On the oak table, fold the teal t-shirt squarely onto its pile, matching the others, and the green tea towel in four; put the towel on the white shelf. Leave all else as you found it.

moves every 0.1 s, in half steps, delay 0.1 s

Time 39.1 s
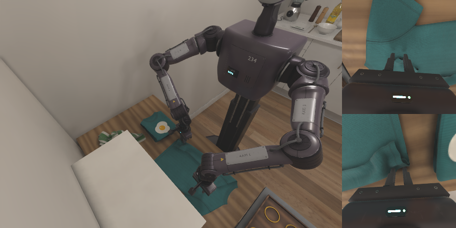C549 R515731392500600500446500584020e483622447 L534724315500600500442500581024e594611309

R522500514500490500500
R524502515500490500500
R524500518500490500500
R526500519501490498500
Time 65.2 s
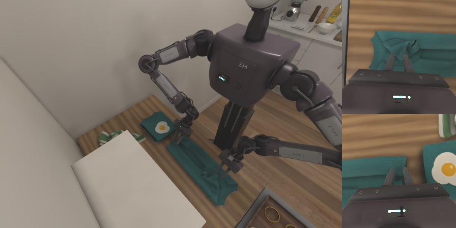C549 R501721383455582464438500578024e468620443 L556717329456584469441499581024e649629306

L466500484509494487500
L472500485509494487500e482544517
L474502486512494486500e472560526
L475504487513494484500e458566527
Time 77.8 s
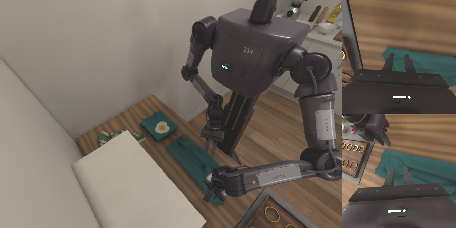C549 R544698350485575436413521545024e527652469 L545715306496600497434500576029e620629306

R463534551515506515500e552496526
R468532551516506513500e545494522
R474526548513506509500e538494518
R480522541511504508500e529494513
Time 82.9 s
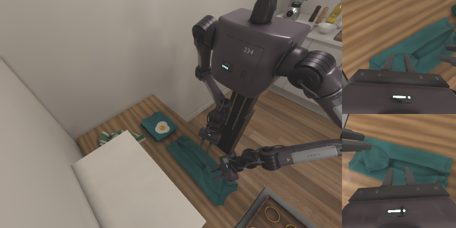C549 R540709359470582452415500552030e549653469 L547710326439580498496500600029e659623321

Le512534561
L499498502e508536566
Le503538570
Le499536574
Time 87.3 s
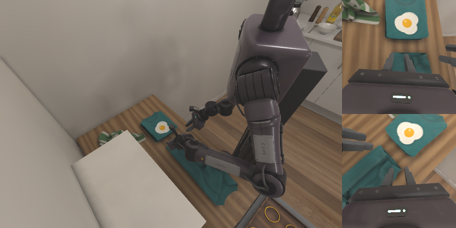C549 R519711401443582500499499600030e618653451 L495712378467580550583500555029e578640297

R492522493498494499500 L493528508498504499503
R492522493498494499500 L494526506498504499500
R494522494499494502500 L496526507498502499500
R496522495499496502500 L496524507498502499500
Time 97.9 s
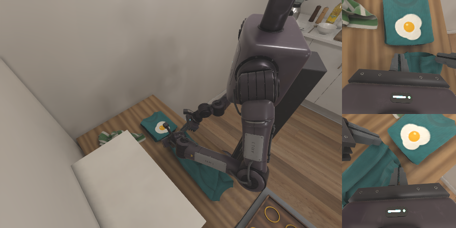C549 R511715401443582495491500600003e614654451 L488715385470582550586500552005e569645303

R490462515 L491462513
R490462515 L488462514
R487462516 L487462516
R487462516 L487462516
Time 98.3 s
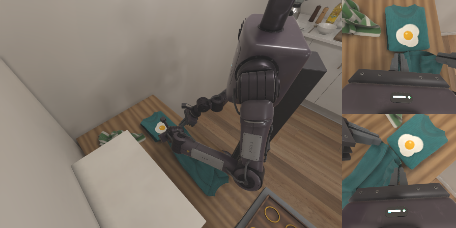C549 R509706404443582495491500600003e613654454 L485706387470582550586500552005e566646304

R486462517 L486462517
R486462517 L486462517
R485462519 L485462519
R485464519 L485462519
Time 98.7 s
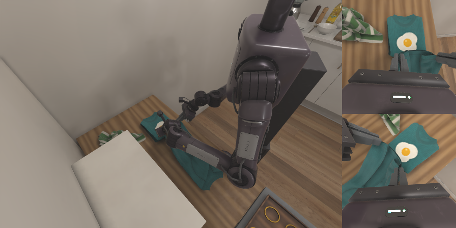C549 R505698407443582495491500600003e610654456 L481698391470582550586500552005e562647307

R482464520 L484462521e472512526
R481462522 L482462520
R481462522 L481462522
R481462522 L481462522
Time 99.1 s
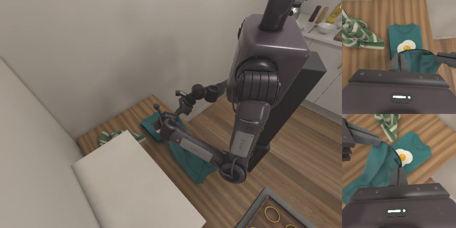C549 R501690412443582495491500600003e607655457 L477690395470582550586500552005e556650312

R480462524 L481462522
R480462524 L480462524
R480462524 L480462525
R480464524 L481464522
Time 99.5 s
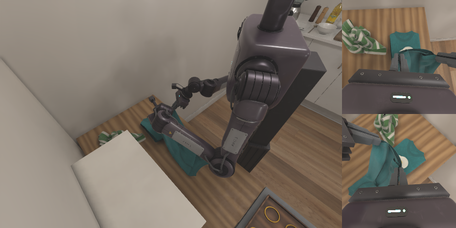C549 R496682417443582495491500600003e602655459 L472682400470582550586500552005e547651317

R490478515 L490476515
R500492504
hold
hold
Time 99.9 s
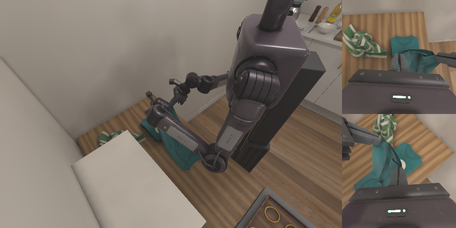C549 R493678419443582495491500600003e599655459 L470678403470582550586500552005e541650321

hold
hold
hold
hold
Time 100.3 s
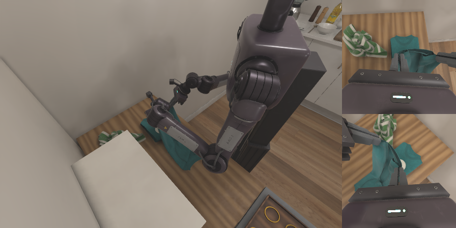C549 R493678419443582495491500600003e599655460 L470678403470582550586500552005e541650321

hold
hold
R500492504 L500490504
R495484509 L496484507e476492503
R492484511 L494486511e470488497
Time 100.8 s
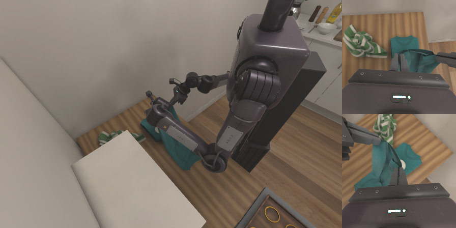C549 R493677420442582495491500600003e599655460 L469676403470582550586500552005e541650322

R492490511 L493490510e472488496
R494494511 L493494512e475490500
R494496511 L493496512e477490501
R491500513 L493500512e479490500
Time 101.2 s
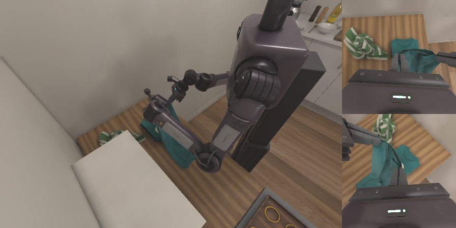C549 R491675422443582495491500600003e598656458 L467675406471582550586500552005e535648321

R490506515 L491506513e481492501
R490514515 L490512515e486494504
R489520517 L489518517e493498510
R488524518 L488524518
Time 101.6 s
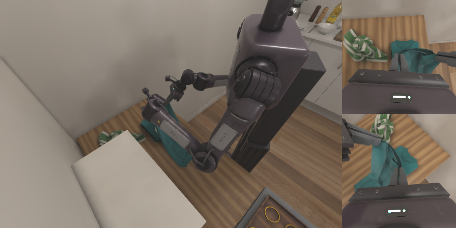C549 R488677425443582495491500600003e600656453 L464677409471582549586500552005e532647321

R488528518 L487530520
R487534520 L485532519
R485536519 L485534519
R486536517 L486536517
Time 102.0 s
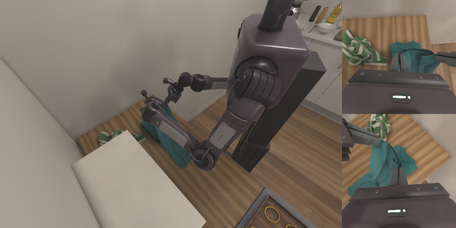C549 R484685430443582495491500600003e603656443 L461684413471582550586499552005e531647323

R488536518 L488536518
R488536518 L488536518
R488536518 L488534518
R487534520 L486534517
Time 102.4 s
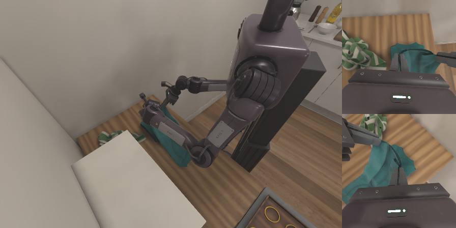C549 R481693434443582495491500600003e603655437 L457693417471582550586499552005e530647326

R487534520 L486534517
R487536520e482502508 L488536518
R487538520e481504515 L487536520
R485538519 L487538520
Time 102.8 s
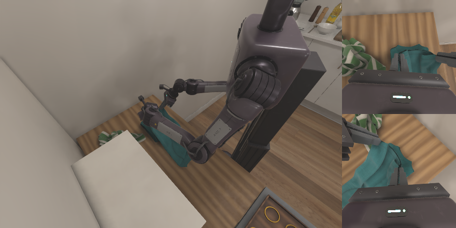C549 R477702438443582495491500600003e600655436 L454701421471582550586500552005e528647329

R486538517 L488538518
R489536517 L488536514
R489534517 L490534515
R490532515 L491530513
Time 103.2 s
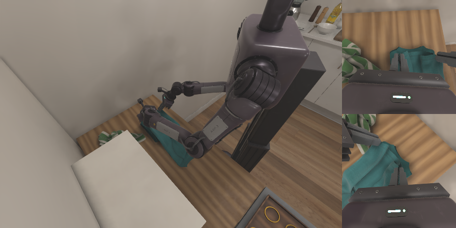C549 R474710442443582495491500600003e596655437 L450710425471582550586500552005e526646334

R492528511 L492528511
R495524509 L494524511
R496520507 L496520507
R498518508 L499516506
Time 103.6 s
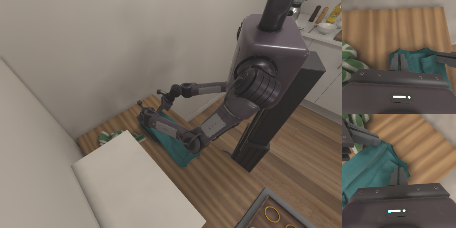C549 R471717444443582495491500600003e592655437 L448717428471582550586500552005e524646339

R499514506 L498514504
R501508503
L502502501
hold
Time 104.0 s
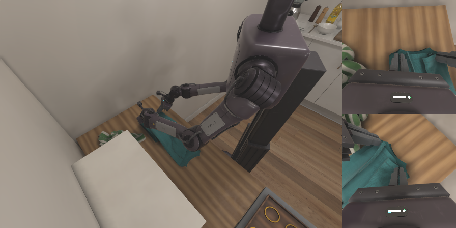C549 R471719445442581495491500600003e591655438 L448719428470581550586500552005e523645341

hold
R506486494 L507482492
R510466485 L510464485
R511456479 L510458481
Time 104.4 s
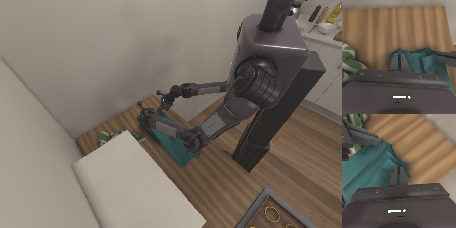C549 R471717444442582495491500600003e592655438 L448717427470582550586500552005e523645340

R514456478 L513456480
R513456480 L514456478
R514458478 L514456478
R514456478 L511456479
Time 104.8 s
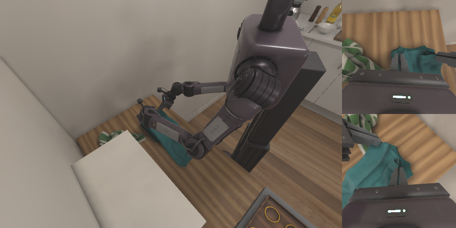C549 R474707439442582495491500600003e596655437 L451707422470582550586500552005e526646334

R514456478 L512456477
R514452474 L516452475
R519448469 L518448471
R520444468 L520446468
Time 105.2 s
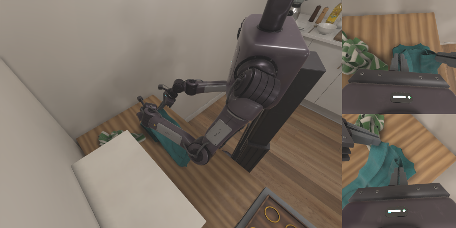C549 R477697434442582495491500600003e599655438 L453697417470582550586500552005e528647328

R521442466 L523442467
R521446466 L520446468
R519452469 L518452471
R514462478 L514464478
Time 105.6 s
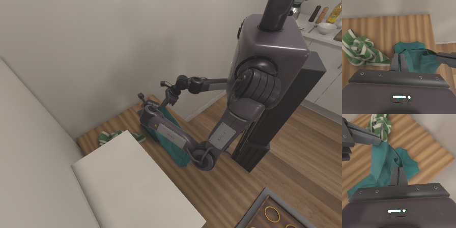C549 R481685426442582495491500600003e600656444 L457685409470581550586500552005e531646322

R509476487 L511478488
R504496497 L503494499
R495512509 L495510509
R489526517 L488526518
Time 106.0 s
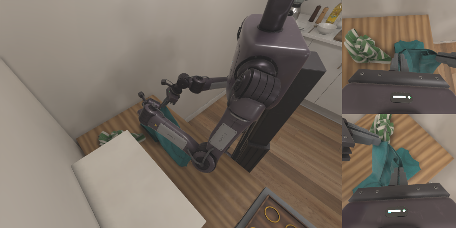C549 R482682424443582495491500600003e598656449 L459682407470582550586500552005e531646320

R485536524 L485538524
R483546527 L483544527
R482548529 L481546531
R482546529e489496469 L482546529
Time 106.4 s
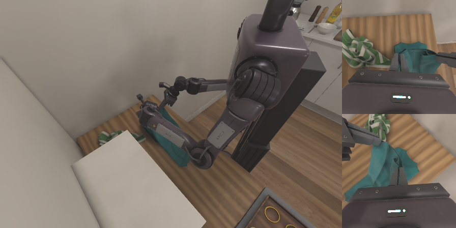C549 R478691429443582495491500600003e599656442 L454691412471582550586499552005e529646324

R483544527e485496474 L484544525499500502500
R488540523 L486540522
R489536521 L490536519
R490536519 L492534519
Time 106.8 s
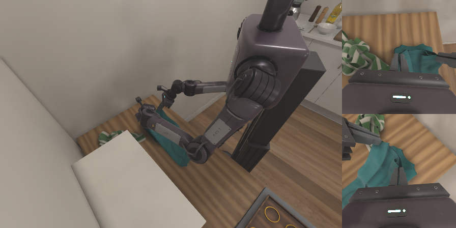C549 R474701434443582495491500600003e597655437 L450701418470582549586500551005e527646329

R491536520e483502511 L490534518
R491534520e483504523 L492534519
R491534520e482502517 L492534519
R492534519 L494534519
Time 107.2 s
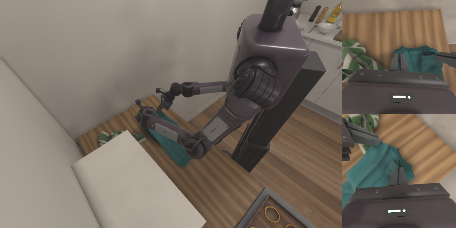C549 R471709439443582495491500600003e594655439 L448709422470582549586500552005e525646334

R493534517 L494534515
R496534516 L496532516
R496530516 L497530514
R497518510 L498516508
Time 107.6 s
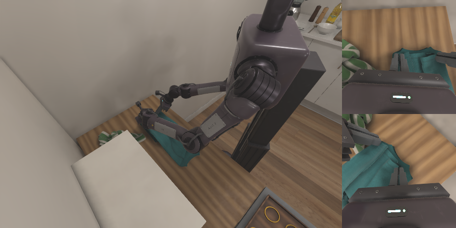C549 R469717442443582495491500600003e591655440 L446717426470582549586500552005e523645339

L501504503
hold
hold
R502500501
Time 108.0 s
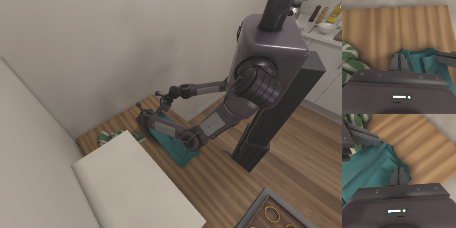C549 R469719443442582495491500600003e590655440 L446719426470582549586500552005e523645341

R502500501500500500511 L503498499500500500509
hold
R502498501
hold
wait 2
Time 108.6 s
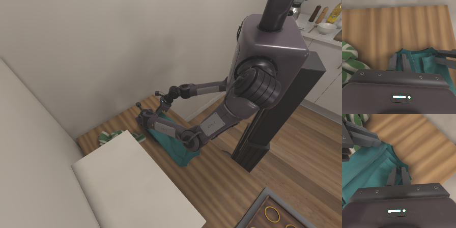C549 R469719443443582495491500600014e590655440 L446719426470582549586500552014e523645341

L502498501
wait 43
R502498501500500500510 L503498499500500500510
hold
hold
hold
R503498499
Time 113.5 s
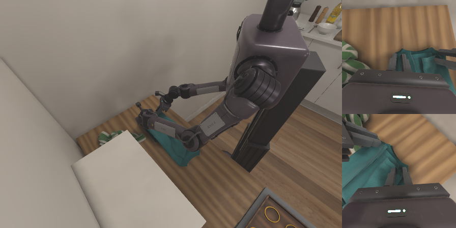C549 R469719443443582495491500600024e590655440 L446719426470582549586500552017e523645341

hold
R503500499500500500504 L502498501500500500504
hold
R502496501 L503496499
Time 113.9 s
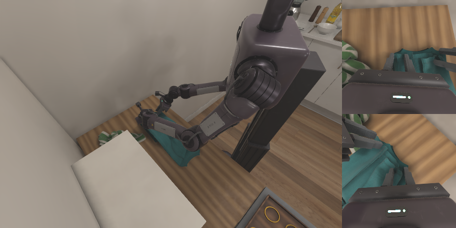C549 R469719443443582495491500600028e590655440 L446719427470582549586500552028e523645341

R503492499 L504492497
R505486498 L504486497
R506478497 L505478496
R507472495 L507472495
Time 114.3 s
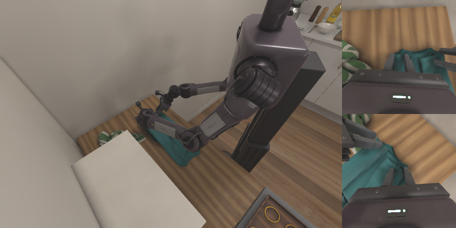C549 R469717443443582495491500600028e590655440 L446717426470582549586500552028e523645340

R509466496 L507466495
R509464496 L507464495
R505478498 L505476496
hold
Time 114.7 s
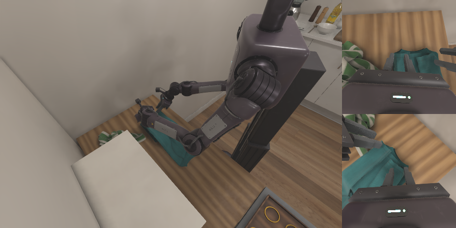C549 R471710442443582495491500600028e593656440 L447710425470582549586500552028e524646337

R502498501
hold
R504498497 L505498498
R518494483 L518492483
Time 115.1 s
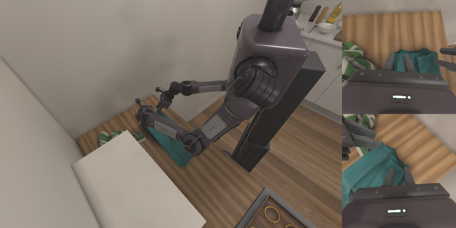C549 R471709442443582495491500600028e593656440 L447710425470582549586500552028e524645337

R533490468500502500500 L532488465
R539488462 L538488459
R539488462500502500497 L539490457500502500500
R538492464500502500497 L536492458
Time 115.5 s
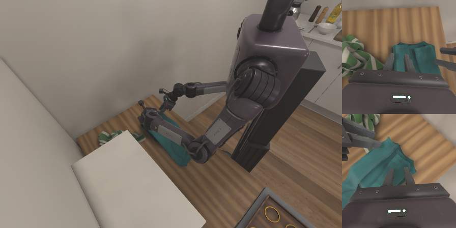C549 R477708435443582496492500600028e598656439 L454708418470582549586500551028e529647330

R538494464 L535494460
R538496464 L537496461500502500500
R540496465500502500500 L537496461500502500497
R541496463 L538496459
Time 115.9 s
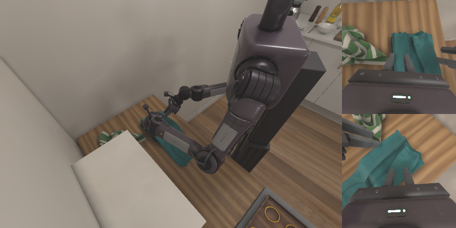C549 R486707427443582496493500600025e606655440 L461706408471582550586500550028e535648320

R539496462500502500500 L540496460
R539496462500502500500 L538496459500502500500
R537498465 L533498463
R522498480e506500510 L520500479
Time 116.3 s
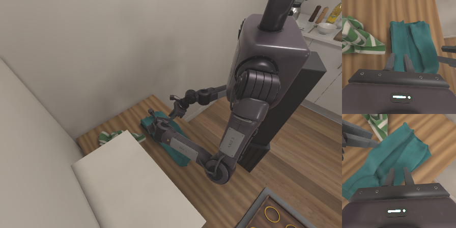C549 R494706418443582497495500600025e611654441 L470706399472582550587500549025e542646310

R507498495e492504527 L509500496
R502500501e487504536 L504500502
R515502490e495502527 L513498489
R531498471500502500500 L531498469
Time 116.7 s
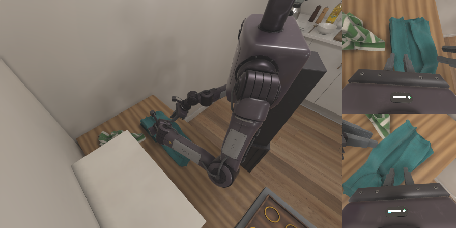C549 R496706416443582497495500600025e611654446 L471706397472582550587500549025e544645307

R542496461 L539498457500502500500
R543498458 L541498454
R540500460500502500500 L539500457
R538502464 L537502461500502500500
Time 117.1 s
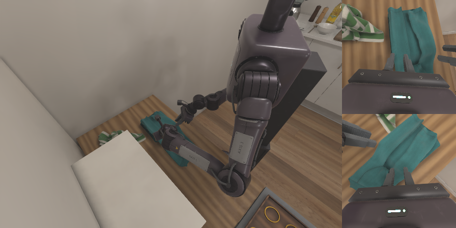C549 R504706407443582498496500600025e613654447 L480706387472582550587500549025e550642299

R538504464500502500500 L537502461
R539504462 L538504459
R542506461 L540506460500502500500
R542510459500502500500 L541508458
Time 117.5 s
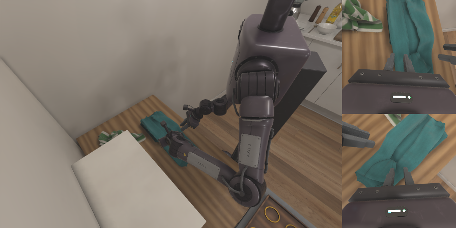C549 R513707399443582499498500600025e616653444 L487707378473582551588500548025e557635290

R542510461 L539512457
R542512461500502500500 L538512459500502500500
R542514461 L538514459
R540514460500502500500 L540516460499502502500
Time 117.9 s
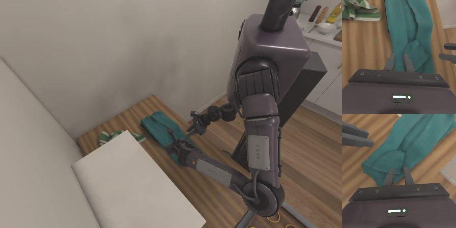C549 R522710389443582500499500600025e619652440 L496709368474582551589499546025e563628283

R540516460 L541516458
R542518461 L539516457500502500500
R542518459500502500500 L539518457
R542518461 L539520457500502500500
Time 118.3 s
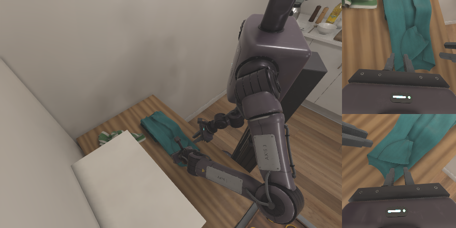C549 R530714380443582501500500600025e622650435 L504713359474582551589500545025e568620277

R542520459e495500488 L541522458
R540522460497502501500e479506498 L538520459
R527514476e480506498 L526514473
R511504492500500500500
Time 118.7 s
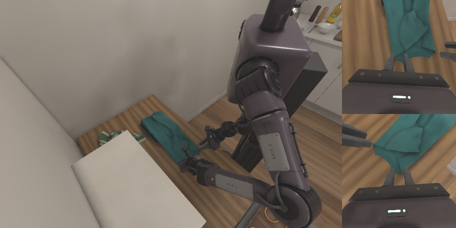C549 R539718371442582501502500600025e621650432 L513718349475582552590500544025e573613274

L502500501500502500500
hold
hold
hold
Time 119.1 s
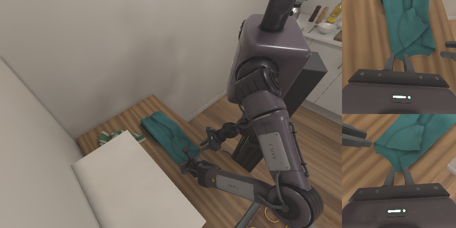C549 R539718371442582501502500600025e620650432 L513718349475582552590500544025e573613274

hold
Re492504502
Re477510513
Re464516521
Re458516523
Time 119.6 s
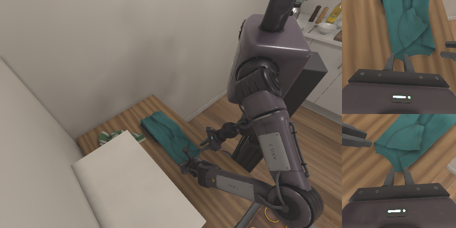C549 R539718371442582501502500600025e618651434 L513718349475582552590500544025e573613274

R499502502e458512518 L501500503
R496512503503504499500e470506502 L499510506499500502500
R494522503504506500500e482502483 L497522510497502505500
R492524502504508500500e487498477 L497526510497502505500
